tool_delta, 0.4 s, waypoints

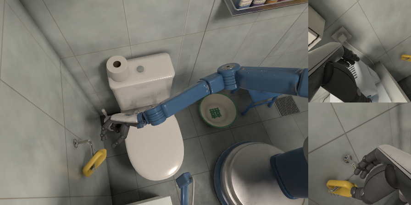R -222 1049 246, -50 58 -64, -79 0 61, 36, tips 21 38 177, 34 95 178, 8 95 178, -14 57 94, -31 56 85. L -42 597 -93, 0 100 0, 97 0 23, 136, tips 22 15 175, 30 -149 177, 6 -149 178, -18 -150 173, -40 -147 146. Camera 1849, 0 92 40, 100 0 0

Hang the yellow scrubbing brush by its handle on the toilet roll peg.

R511484452501500500499m500500500r500500500l500500500 L500501500500500500500
